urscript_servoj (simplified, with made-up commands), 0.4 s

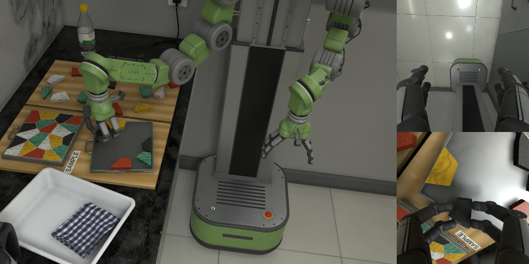R joints 44 7 44 65 113 155 21, 416 -519 46, 0 0 -100, 66 75 0, 29, tips 18 -23 130, 18 22 130, -18 20 130, -18 -20 131. L joints -22 -41 79 72 124 142 -124, 381 77 26, 0 0 -100, 0 -100 0, 126, tips 18 74 147, 18 -74 147, -18 -74 147, -18 74 147. Torso joints 698. Base. Camera 1406 -172 978, -75 -3 -66, -10 99 7
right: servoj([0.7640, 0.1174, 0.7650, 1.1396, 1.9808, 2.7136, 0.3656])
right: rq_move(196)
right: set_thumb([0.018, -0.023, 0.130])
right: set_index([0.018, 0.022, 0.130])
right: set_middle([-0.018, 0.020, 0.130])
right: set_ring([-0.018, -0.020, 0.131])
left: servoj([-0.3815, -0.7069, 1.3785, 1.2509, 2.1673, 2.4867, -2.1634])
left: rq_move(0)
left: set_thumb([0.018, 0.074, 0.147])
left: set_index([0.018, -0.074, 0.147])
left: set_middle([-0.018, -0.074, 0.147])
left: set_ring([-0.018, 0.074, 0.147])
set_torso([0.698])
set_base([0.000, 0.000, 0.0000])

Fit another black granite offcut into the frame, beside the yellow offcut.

right: servoj([0.7630, 0.1223, 0.7372, 1.1361, 2.0397, 2.6454, 0.4026])
right: rq_move(226)
right: set_thumb([0.018, -0.019, 0.129])
right: set_index([0.018, 0.017, 0.128])
right: set_middle([-0.018, 0.015, 0.128])
right: set_ring([-0.018, -0.015, 0.129])
left: servoj([-0.3813, -0.7051, 1.3715, 1.2534, 2.1717, 2.4810, -2.1592])
set_torso([0.699])
set_base([0.000, 0.000, 0.0003])
